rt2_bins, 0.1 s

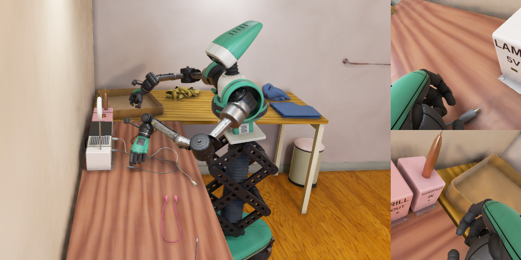R 528 -311 131, 14 8 -99, 50 -86 0, 12, tips 17 28 106, 18 66 108, 6 44 74, -10 40 66, -21 39 59. L 550 186 25, 16 -5 -98, -29 -96 0, 11, tips 17 -28 106, 18 -66 107, 6 -43 74, -10 -40 67, -21 -39 59. Base. Camera 601 1821 893, -19 -90 -38, -98 18 7

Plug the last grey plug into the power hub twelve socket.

0 128 128 128 128 128 128 225 128 128 128 128 128 128 128 128 128 128 128 128 128 128 128 128 128 123 127 129 131 224 128 128 128 128 128 128 128 128 128 128 128 128 128 128 128 128 128 128
